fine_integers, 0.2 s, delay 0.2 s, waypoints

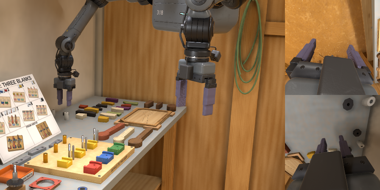R 211 -640 971, 1 0 -100, 57 -82 0, 38. L 317 378 1194, 0 0 -100, 0 -100 0, 94. Base. Camera 1069 1159 1456, -58 -78 -22, -81 59 4
21056,-63954,97105,29953,9434,78,3819,31704,37795,119385,31411,9,2,9400,0,0,0

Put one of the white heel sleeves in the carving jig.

16828,-70715,95335,29916,9399,26,3819,31709,37800,119385,31418,9,1,9400,-4,-6,-2
